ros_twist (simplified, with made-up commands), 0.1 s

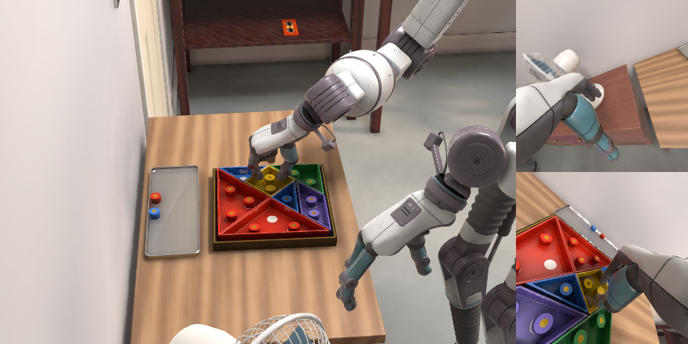R 534 -249 47, -4 -20 -98, 90 -43 5, 14, tips 22 33 153, 23 82 155, 9 55 85. L 591 317 247, 0 0 -100, -100 0 0, 119, tips 21 13 152, 30 -130 154, 6 -130 154. Base. Camera 1117 1041 1132, -31 -73 -61, -91 40 -1

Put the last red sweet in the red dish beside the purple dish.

right_twist: {linear: {x: 0.033, y: -0.008, z: 0.088}, angular: {x: 0.00, y: -0.01, z: 0.09}}
right_gripper: {position: 0.015}
right_thumb: {thumb_x: 0.000, thumb_y: 0.000, thumb_z: 0.000}
right_index: {index_x: 0.000, index_y: 0.000, index_z: 0.000}
right_middle: {middle_x: 0.000, middle_y: -0.001, middle_z: 0.022}
left_twist: {linear: {x: 0.000, y: 0.000, z: 0.000}, angular: {x: 0.00, y: 0.00, z: 0.00}}
left_gripper: {position: 0.119}
left_thumb: {thumb_x: 0.000, thumb_y: 0.000, thumb_z: 0.000}
left_index: {index_x: 0.000, index_y: 0.000, index_z: 0.000}
left_middle: {middle_x: 0.000, middle_y: 0.000, middle_z: 0.000}
cmd_vel: {linear: {x: 0.000, y: 0.000}, angular: {z: 0.00}}
